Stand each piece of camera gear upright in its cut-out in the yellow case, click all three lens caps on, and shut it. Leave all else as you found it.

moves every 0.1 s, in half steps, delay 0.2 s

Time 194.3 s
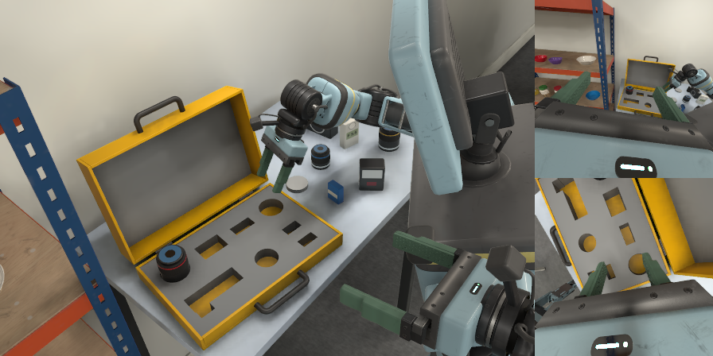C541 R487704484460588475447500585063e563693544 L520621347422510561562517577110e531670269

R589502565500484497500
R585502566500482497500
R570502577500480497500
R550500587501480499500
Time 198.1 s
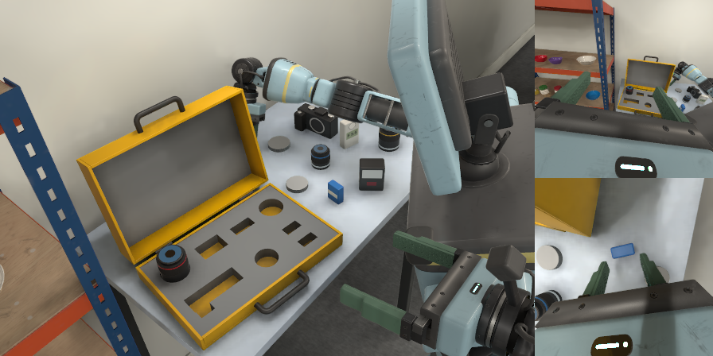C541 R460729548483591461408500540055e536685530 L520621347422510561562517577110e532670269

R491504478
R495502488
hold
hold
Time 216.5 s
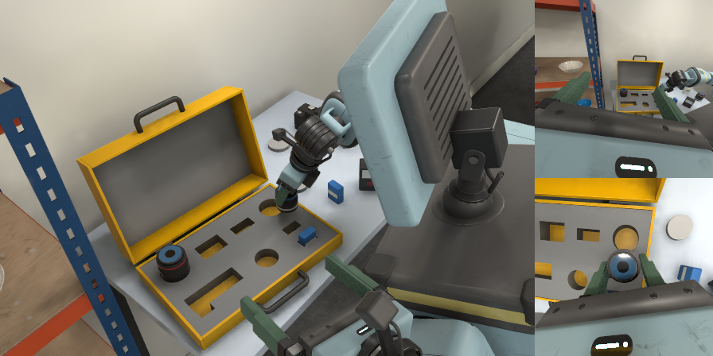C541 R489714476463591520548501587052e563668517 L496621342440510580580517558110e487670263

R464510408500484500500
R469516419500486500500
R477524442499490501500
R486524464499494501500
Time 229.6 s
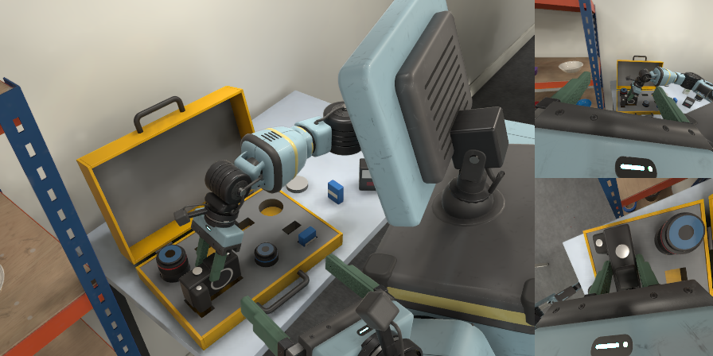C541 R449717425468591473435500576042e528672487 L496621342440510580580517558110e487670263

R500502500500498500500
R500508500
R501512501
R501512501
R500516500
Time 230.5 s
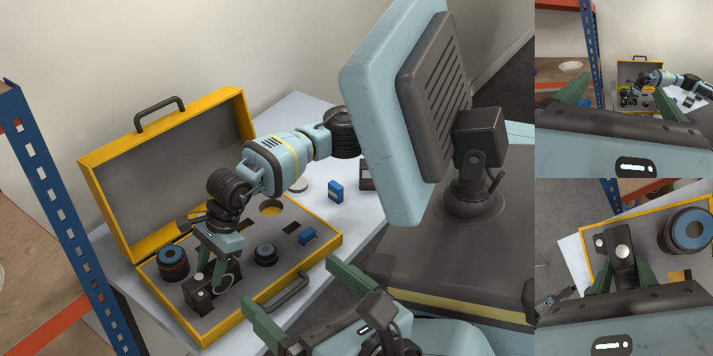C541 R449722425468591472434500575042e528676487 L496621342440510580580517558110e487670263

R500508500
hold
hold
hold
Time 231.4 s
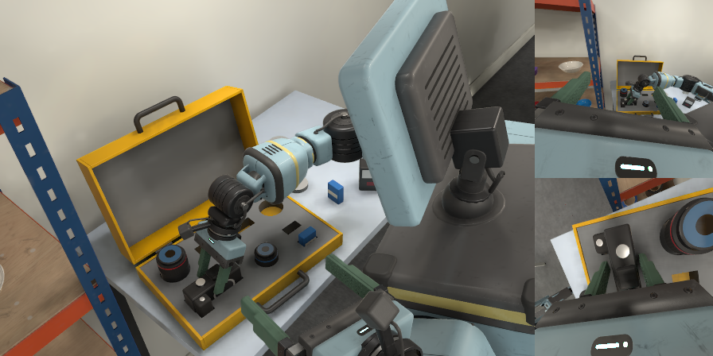C541 R449726425468591472434500575051e528677487 L496621342440510580580517558110e487670263

R501482501
R511466512
R527454529501500499500
R546454550501502499513
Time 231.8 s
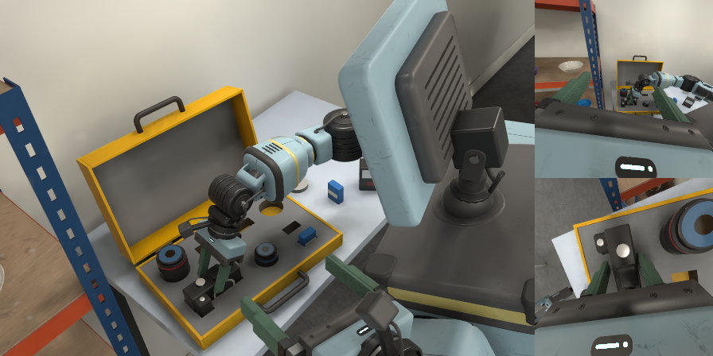C541 R449724426468591472434500575051e529675488 L496621342440510580580517558110e487670263

R562468565501502499500e554476565
R571482574e564484569
R572492575502500496500
R573500577
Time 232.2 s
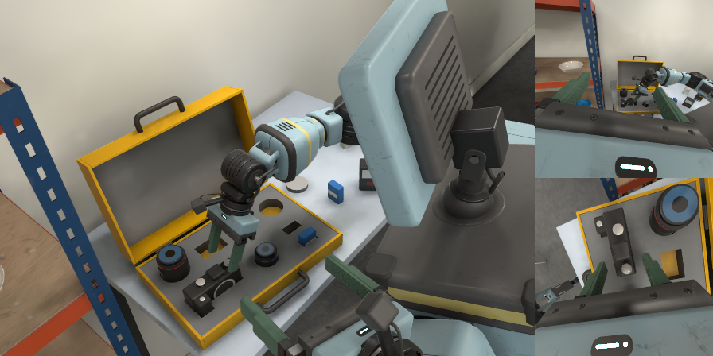C541 R460715437468591474435499576064e540670501 L496621342440510580580517558110e487670264

R573500577501502499500
R573502577503502497500
R573500577
R573500577502500496500
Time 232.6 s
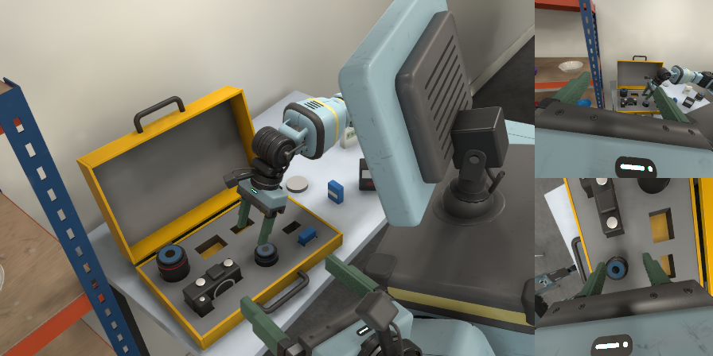C541 R476715454469592475436499577064e558671514 L496621342440510580580517558110e487670263

R575502575e592496535
R573500574500502497500e596494531
R572500575500502497500
R573500577502502496500
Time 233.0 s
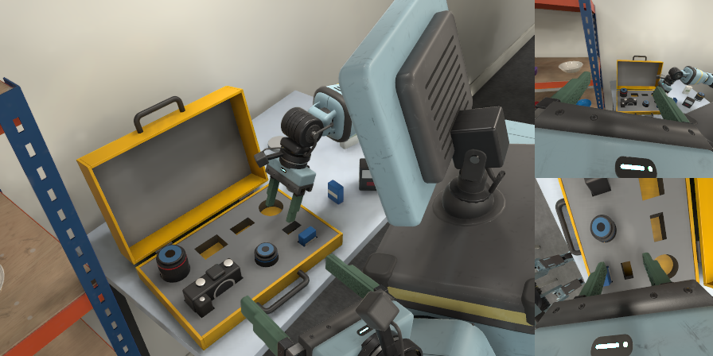C541 R492715470471593476436499577064e578671522 L496621342440510580580517558110e487670263

R573500577
R572504575503500497500
R571508574
R565514568
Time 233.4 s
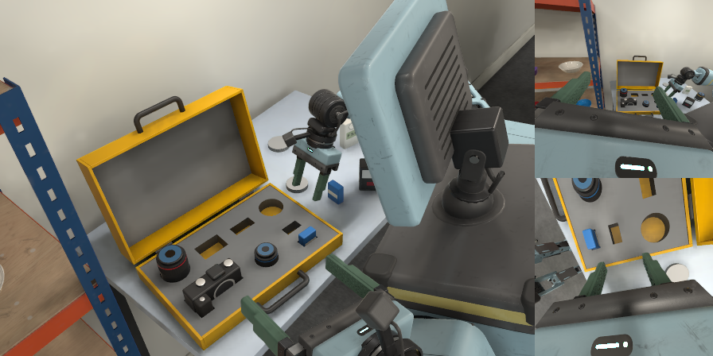C541 R508715487472593478437500578064e599671524 L496621342440510580580517558110e487670263

R554524556500502497500
R539530540
R522530524501500499500
R509526510
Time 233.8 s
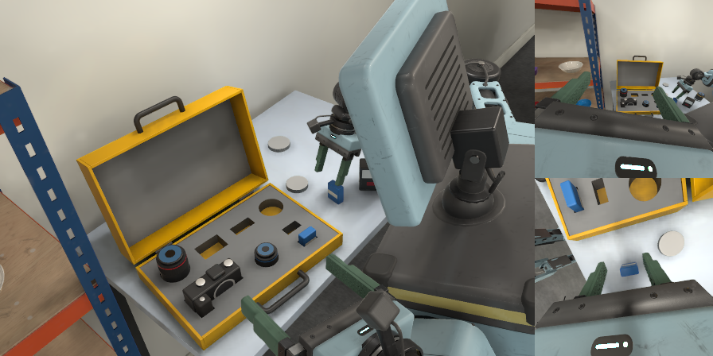C541 R521719501473594479438500578064e614672523 L496621342440510580580517558110e487670263

R503516503
R500510500
hold
R500502500
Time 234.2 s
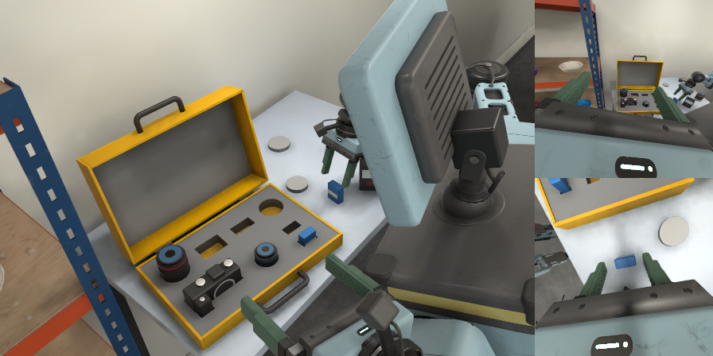C541 R523724503473594479438499578064e615673523 L496621342440510580580517558110e487670263

hold
hold
R500512500500500500490
R500526500
R500536500
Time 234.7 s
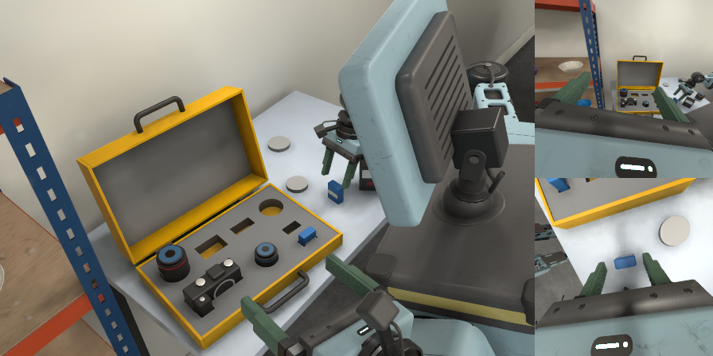C541 R523724503473594479438499578063e615673523 L496621342440510580580517558110e487670263

R501536501
R500526500
R500514500500500500460
R500506500500502500460
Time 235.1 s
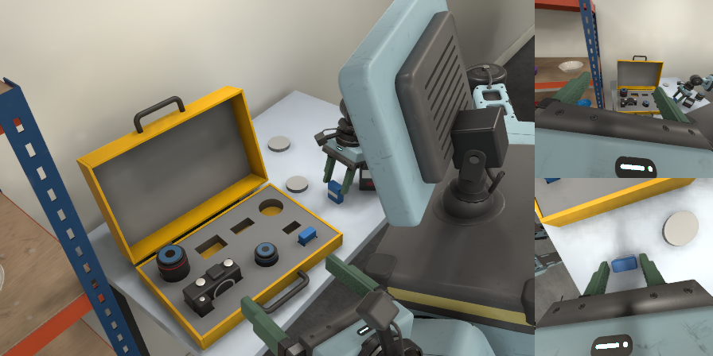C541 R524732503473594479438500578054e615675523 L496621342440510580580517558110e487670263

R500504500500502500460
R500504500500500500490
R500504500500500500490
R500504500501500499490
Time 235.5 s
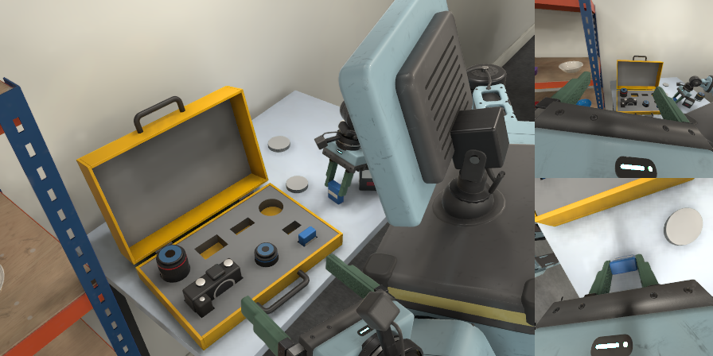C541 R524733503473594479438500579041e615675523 L496621342440510580580517558110e487670263

hold
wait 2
R500492500
R500476500500500500500e500488500
R496448498500504500500e499480501
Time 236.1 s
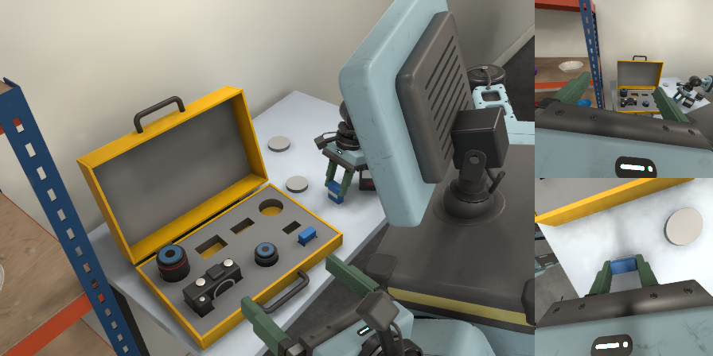C541 R524733503474594479438500579041e615675523 L496621342440510580580517558110e487670263

R493428493500510500500
R485430484500520500500
R477442478500530500500
R473466473500536500500
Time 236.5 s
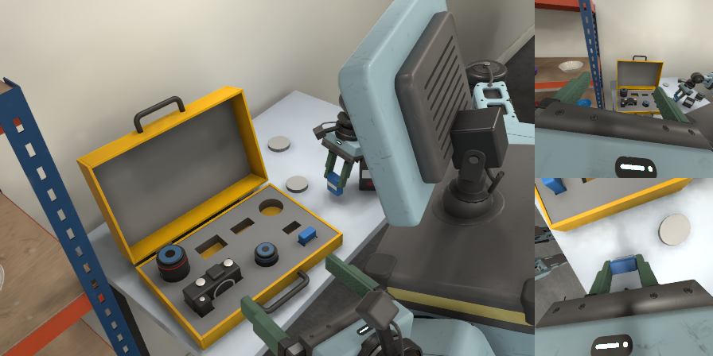C541 R522721502472594481443499582041e614671523 L496621342440510580580517558110e487670263

R473484473500536500500
R474496475500536500500
R474498475500536500500
R474500475499536501500
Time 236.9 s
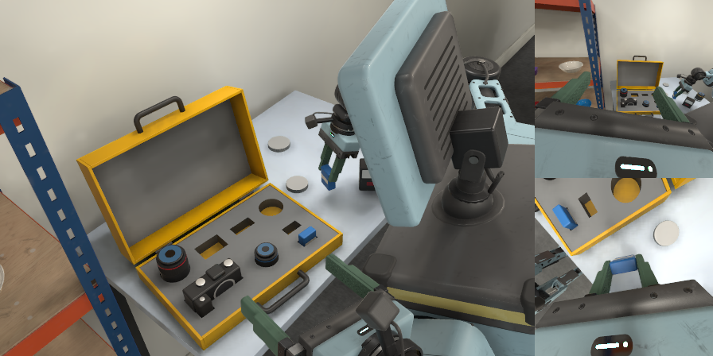C541 R517714496469594489466500594041e607670524 L496621342440510580580517558110e487670263

R476500474499536501500
R476500474500536500500
R476500474500536500500
R476500474500536500500e452492498
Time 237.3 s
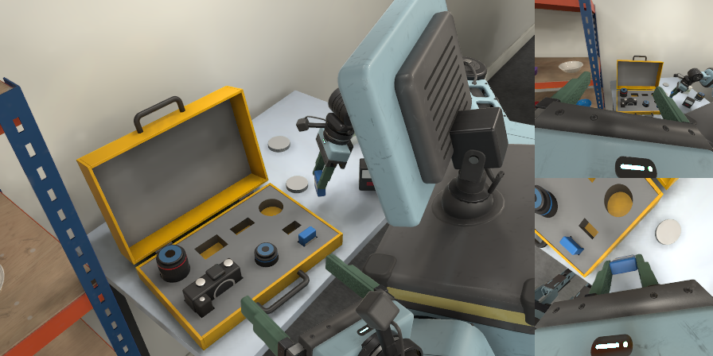C541 R511714491466594497492500600041e598670524 L496621342440510580580517558110e487670263

R477500475500536500500e449490495
R476498476500536500500
R477502475500536500500
R476500474500536500500
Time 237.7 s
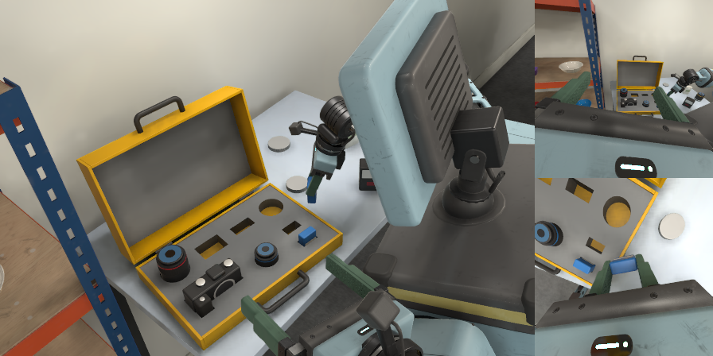C541 R506714485467594506519500598041e587669524 L496621342440510580580517558110e487670263

R476498474500536500500
R476498474500536500500
R478500474500536500500
R477502475499536501500
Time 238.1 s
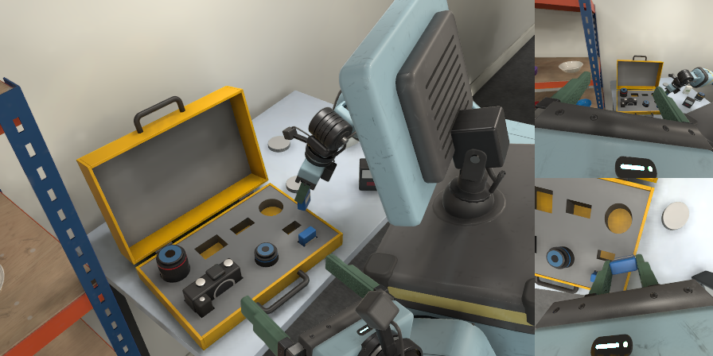C541 R501714479470594514545501589041e574668521 L496621342440510580580517558110e487670263

R477504475499534501500e448494479
R481510477500530500500
R485516481500526500500
R489524485500518500500
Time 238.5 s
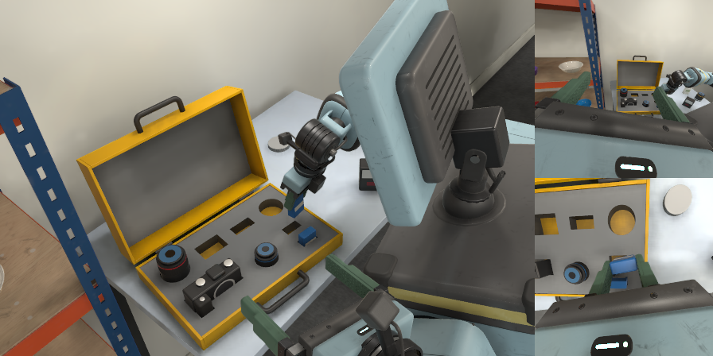C541 R496715474474594521566501575041e563668517 L496621342440510580580517558110e487670263

R492526491500512500500
R497520497
R500512500
R501506499
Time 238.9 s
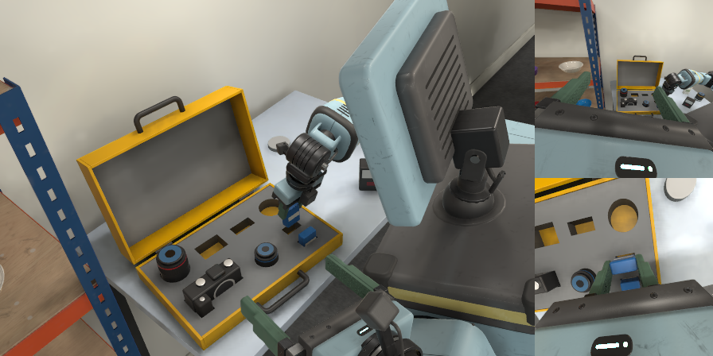C541 R494720471478594524575501566041e559670514 L496621342440510580580517558110e487670263

R500504500
hold
hold
hold
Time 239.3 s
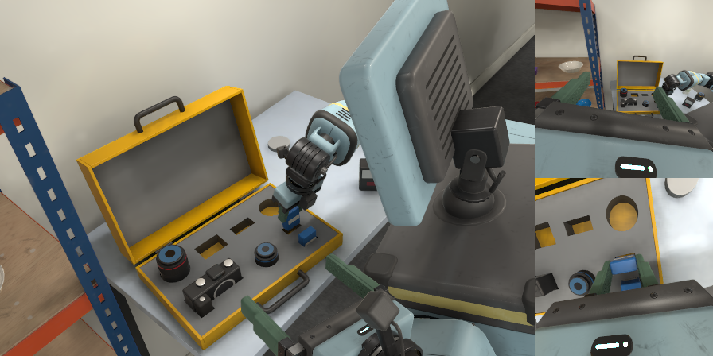C541 R494721471478594524575501566041e559671514 L496621342440510580580517558110e487670263

R500504500
R500508500
R500512500
R500514500
R501520499
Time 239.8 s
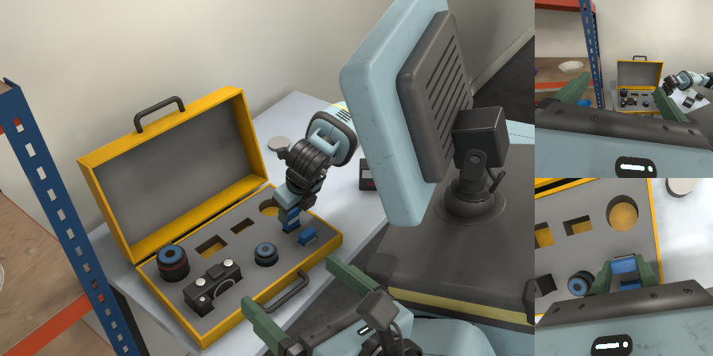C541 R494723471478594524575501566041e559672514 L496621342440510580580517558110e487670263

R501524499
R500526500
R500524500
R500518500
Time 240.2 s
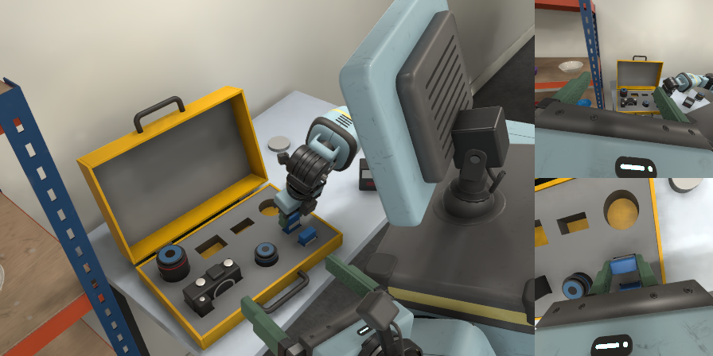C541 R494727471478594524575501566041e559675514 L496621342440510580580517558110e487670263

R500510500
hold
hold
R500500500500500500510
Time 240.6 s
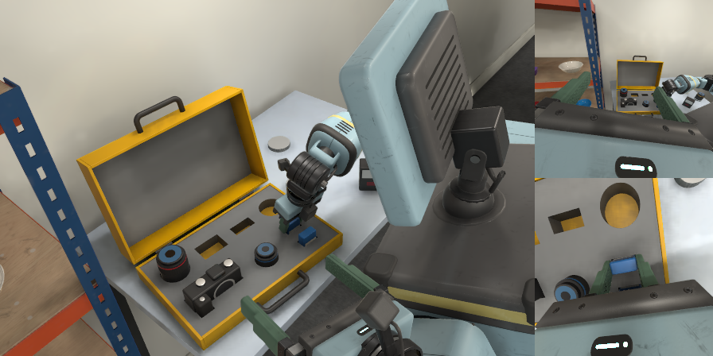C541 R494731471478594524575501566041e559676514 L496621342440510580580517558110e487670263

hold
hold
hold
R500498500
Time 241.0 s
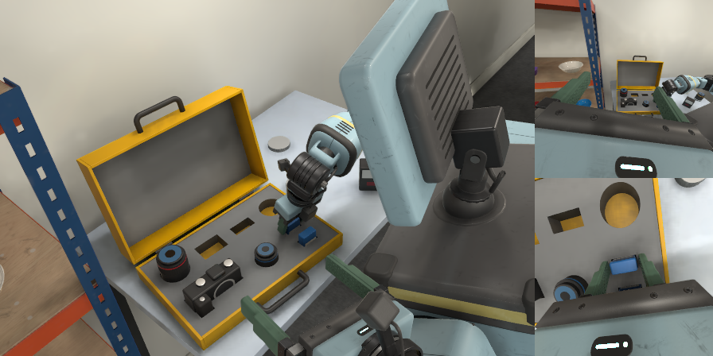C541 R494731471478594524575501566051e559676514 L496621342440510580580517558110e487670263

R500488500
R501474501
R507452513500504500500e510470507
R514436527500512500500e519462512
R527438554501520501500e540468520
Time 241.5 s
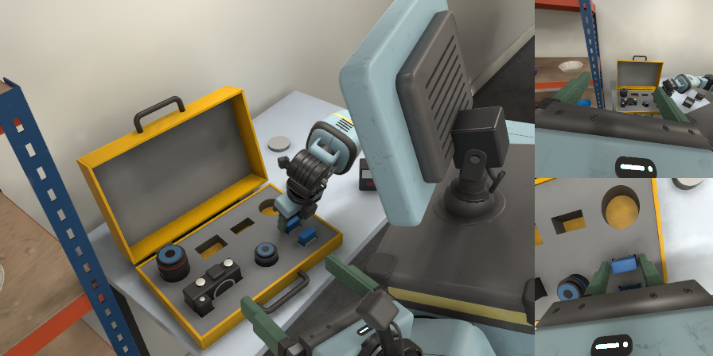C541 R494727471478594524575501566051e560673515 L496621342440510580580517558110e487670263

R538454577501528501531e560478527
R546474588501532501500e570488526
R550490593503534500500e573496523
R553498593503536500500
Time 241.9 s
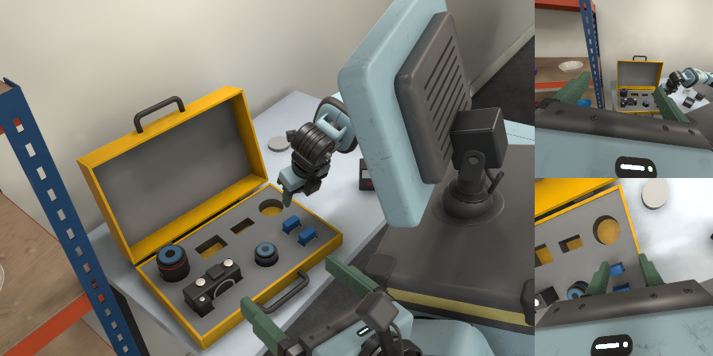C541 R501715485481594528586502552059e572668520 L496621342440510580580517558110e487670263

R557502589503536500500
R563500586503536500500
R566500583503536500500
R570500579503536500500
